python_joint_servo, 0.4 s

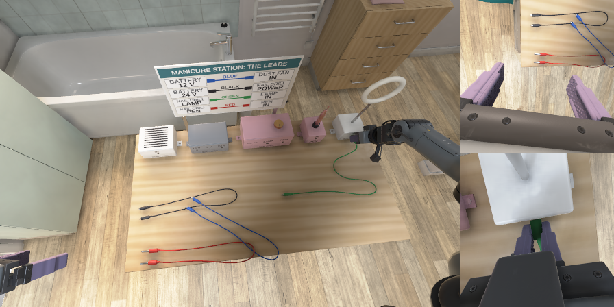R joints 33 65 -67 48 -30 6 85, 449 -691 893, 39 -9 -92, -23 -97 0, 16. L joints 105 97 -97 134 -80 11 -72, 326 376 1215, 16 -27 -95, -37 -91 20, 94. Torso joints 696. Base. Head -19 66. Camera 215 -19 1726, 38 -13 -91, -33 -94 0
right.servo_j([0.584, 1.131, -1.168, 0.841, -0.523, 0.099, 1.476])
right.gripper.move(0.016)
left.servo_j([1.836, 1.696, -1.701, 2.335, -1.388, 0.191, -1.252])
left.gripper.move(0.094)
torso.move(0.696)
base.move(0.000, 0.000, 0.000)
head.move(-0.334, 1.151)

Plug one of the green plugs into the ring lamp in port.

right.servo_j([0.575, 1.131, -1.157, 0.845, -0.497, 0.097, 1.477])
right.gripper.move(0.000)
left.servo_j([1.837, 1.693, -1.701, 2.333, -1.386, 0.190, -1.251])
base.move(0.000, 0.000, 0.001)
